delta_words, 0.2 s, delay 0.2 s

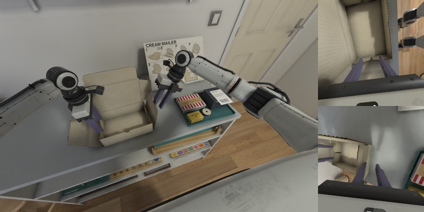R -9 450 409, -42 89 -15, 84 45 31, 36. L -281 466 307, 4 100 3, 33 1 -94, 61. Base. Head -18 48. Camera 544, 0 74 67, 100 0 0

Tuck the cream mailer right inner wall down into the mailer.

R left 13 near 4 ccw 1 tipright 1 open 1 L left 1 down 15 near 2 tipnear 1 open 2 B500500500
